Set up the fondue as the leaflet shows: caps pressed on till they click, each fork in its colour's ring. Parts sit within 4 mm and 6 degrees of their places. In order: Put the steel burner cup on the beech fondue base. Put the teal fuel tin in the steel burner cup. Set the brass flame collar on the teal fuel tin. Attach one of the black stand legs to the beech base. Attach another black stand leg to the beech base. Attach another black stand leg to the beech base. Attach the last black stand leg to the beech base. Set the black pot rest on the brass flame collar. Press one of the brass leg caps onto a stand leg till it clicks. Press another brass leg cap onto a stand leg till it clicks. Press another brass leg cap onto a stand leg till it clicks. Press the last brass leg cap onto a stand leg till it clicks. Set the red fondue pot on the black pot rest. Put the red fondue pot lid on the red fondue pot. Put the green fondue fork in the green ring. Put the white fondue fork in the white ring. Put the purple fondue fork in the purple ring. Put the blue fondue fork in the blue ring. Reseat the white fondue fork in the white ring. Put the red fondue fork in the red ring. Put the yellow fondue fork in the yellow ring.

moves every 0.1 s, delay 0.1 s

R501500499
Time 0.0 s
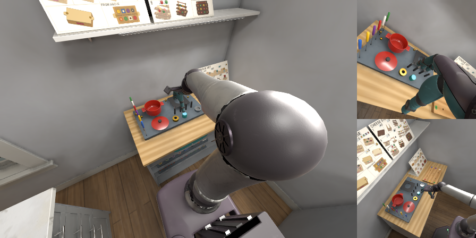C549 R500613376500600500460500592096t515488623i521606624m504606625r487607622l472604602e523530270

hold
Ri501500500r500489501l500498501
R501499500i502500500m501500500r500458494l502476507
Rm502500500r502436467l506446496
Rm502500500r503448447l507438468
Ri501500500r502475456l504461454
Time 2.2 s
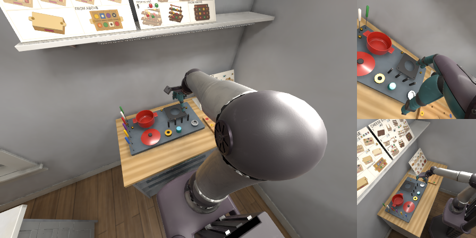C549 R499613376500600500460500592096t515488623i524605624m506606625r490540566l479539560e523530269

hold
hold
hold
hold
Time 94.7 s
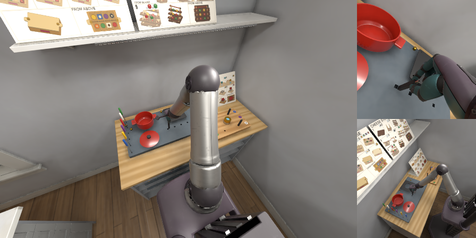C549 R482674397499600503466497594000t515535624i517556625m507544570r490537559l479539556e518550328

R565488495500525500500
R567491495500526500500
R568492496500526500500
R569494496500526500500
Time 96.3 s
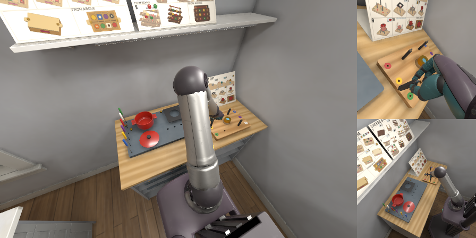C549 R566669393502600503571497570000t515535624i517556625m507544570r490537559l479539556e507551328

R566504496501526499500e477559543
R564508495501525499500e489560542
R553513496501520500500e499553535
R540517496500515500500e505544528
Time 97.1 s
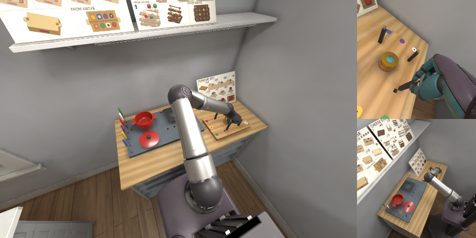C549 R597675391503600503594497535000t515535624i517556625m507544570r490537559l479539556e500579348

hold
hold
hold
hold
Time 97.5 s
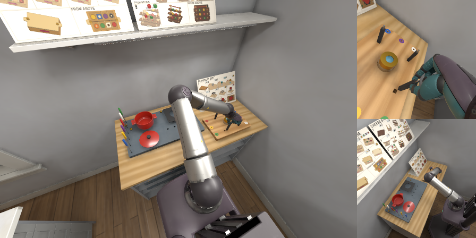C549 R597675391503600503594496535000t515535624i517556625m507544570r490537559l479539556e500579348

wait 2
R499499499
R497501499
R495502500
R494504500
R494504500
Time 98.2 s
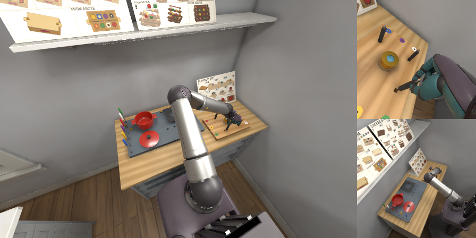C549 R596675391503600503594496535000t515535624i517556625m507544570r490537559l479539556e500580348

R495504500
R496504500
R497505500
R498506500
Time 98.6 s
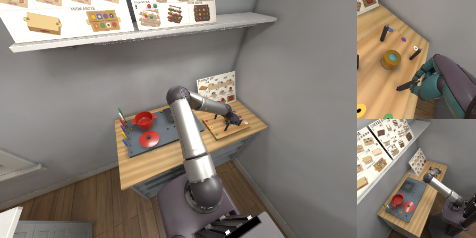C549 R595677391503600503594496535000t515535624i517556625m507544570r490537559l479539556e499581348

R499507500
R500507499
R500507499
R501506499499500500500
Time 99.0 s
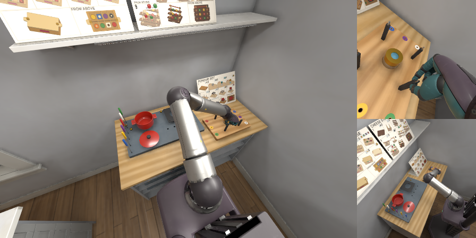C549 R594679392503600503594496535000t515535624i517556625m507544570r490537559l479539556e499582349

R501506500
R501506500499499500500
R500506500499499500500
R500506500
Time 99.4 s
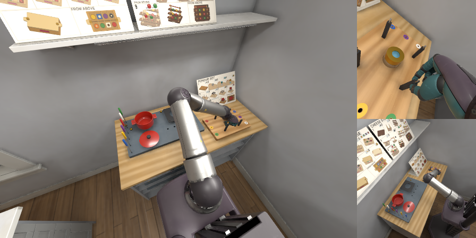C549 R594682392503600502593497535000t515535624i517556625m507544570r490537559l479539556e499583350

R500506499
R500506499
R500505499
R500504499
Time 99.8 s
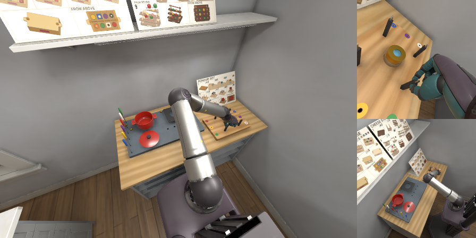C549 R594684392503600501593497536000t515535624i517556625m507544570r490537559l479539556e500584350

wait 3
R500503499t502511496i502488495
R500501499t500501500i500499500
R500492499t500498500i500502500
R500483498t500496500i499504500
R500482498t500492500i499510500m500500501r500500501l500500501
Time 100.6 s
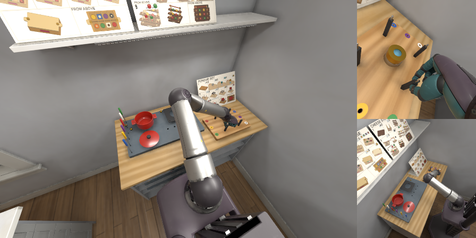C549 R594684392503600501593497536002t515533624i517557625m507544570r490537559l479539556e500585351

Rt500491500i498511500m500500502r500501503l500500502
Rt500495500i499508500
Rt500499500m500500502r500502505l500500502
Rm500500502l500500502
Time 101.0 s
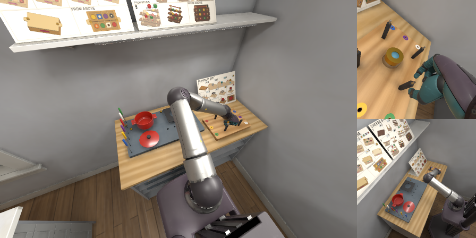C549 R594680392503600501593497536016t515525624i515568625m507544571r490538562l479539557e499583349

hold
Rm500500502
Rt500496501i500505501m499500505
Rt500485502i500517502m498505523
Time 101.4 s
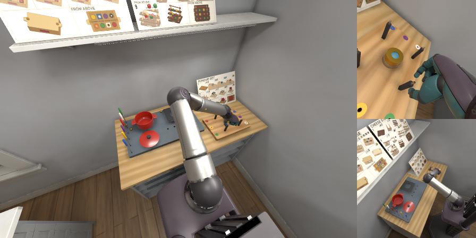C549 R594680392503600501593497536016t515525624i515569625m507543574r490539565l478539559e499582349

Rt500472501i503526501m498527543
Rt501469499i507530498m500549544r500501501
Rt501476497i505519497m502557528
Ri505511498m501536509
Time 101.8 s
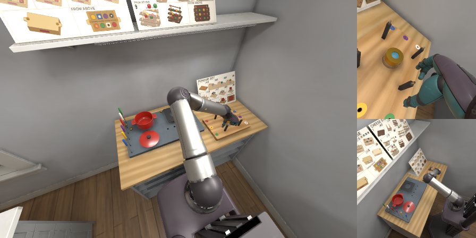C549 R594680392503600501593497536065t515501626i519595627m505566616r490540565l478539559e499582349

Rm501519501
hold
Rm500504500
hold
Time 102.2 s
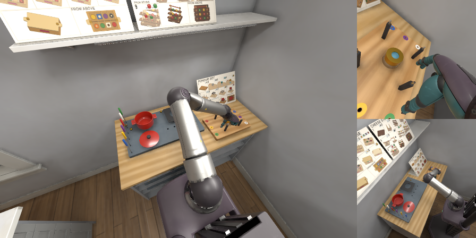C549 R594680392503600501593497536096t516488623i524606624m506606625r490540566l478539559e499582349

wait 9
R493487502499497501500t499517501i500486501m500488500
R484476506497493502500
R471473511495487502500t500515501i500487500m500488500e484481485
R460478514494482503500t500513500i500490500m500488500e483480484
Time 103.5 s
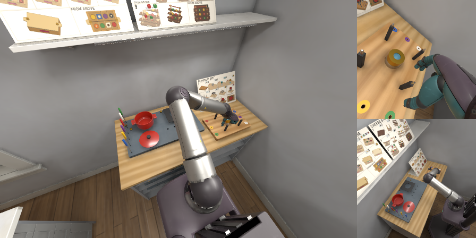C549 R591676393502600499592499540076t515503624i523592626m506595625r490540566l478539559e498581348

R453487516493478503500t500515500i500488500m500488500
R450494517492477504500t500514500i500488500m500488500
R449500518492476504500t500509500i500489500m500488500
R450502518491476504500t500502500i500495500m500489500
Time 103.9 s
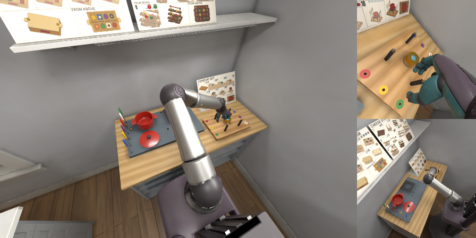C549 R577672398499600492580505559047t515518624i523579625m506582625r490540566l478539559e493575343

R449503518492476504500t500501500i500495500m500495500
R449504518492477504500i500498500
R448504518492477504500t501508499i500494499m500497499r500500498l501500499
R449504518492477504500t500503499i500498499m500497499r500500499l501500500e492501496
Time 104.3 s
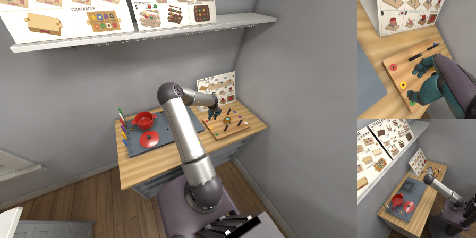C549 R561673404499598482562515577039t515520624i523573625m506574626r490540566l478539559e491571340

R449504518492476504500t501510498i500494499m500493498r500500498l500500499
R449505518492476504500t499497501i500502501m500500501r500500501l500500501
R448505518492476504500m500502501
R448505518492477504500
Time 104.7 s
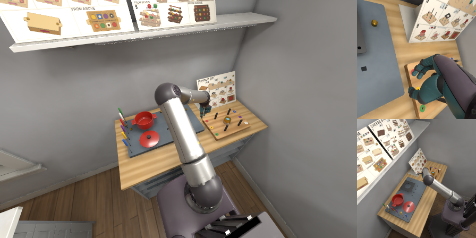C549 R544674410501596473539525589030t515525624i523570625m506570625r490540565l479539559e489571339

R448505518492477504500
R449506517491477504500t500499500
R449506517492477504500
R449507518492477504500
